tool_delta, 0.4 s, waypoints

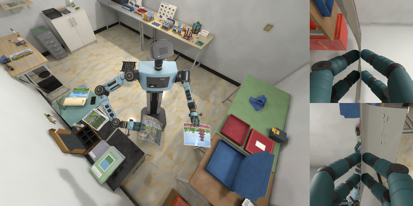R -55 897 293, 97 24 -6, -24 97 1, 0, tips 18 -7 132, 19 9 133, -19 7 133, -19 -9 132. L 444 1007 357, 5 2 -100, 0 -100 -2, 0, tips 19 6 133, 19 -9 132, -19 -10 132, -19 5 132. Base. Camera 1224, 4 86 51, 100 -4 0

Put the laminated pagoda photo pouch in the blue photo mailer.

R501500501500500500500t500529482i500460470m500459469r500540471 L500500501500500500500t500472482i500538473m500538472r500464472 B505513515
